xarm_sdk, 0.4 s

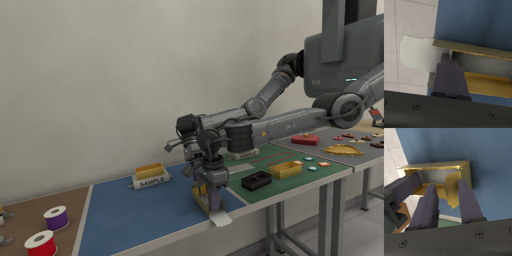R 664 -80 65, 6 45 -89, -1 -89 -45, 30. L 664 24 24, 5 0 -100, -1 -100 0, 0. Base. Camera 901 519 377, -35 -92 -19, -92 38 -10
right.set_servo_cartesian([663.6, -79.7, 64.6, -153.3, -2.7, -2.1])
right.set_gripper_position(273)
left.set_servo_cartesian([664.2, 23.7, 23.7, 180.0, -3.0, -0.7])
left.set_gripper_position(0)
base.move(0.0, 0.0, 0.0)

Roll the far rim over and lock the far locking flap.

right.set_servo_cartesian([663.2, -56.3, 55.4, -155.1, -2.6, -1.9])
left.set_servo_cartesian([663.8, 23.7, 24.0, 180.0, -3.0, -0.7])
base.move(-0.1, 0.1, 0.0)
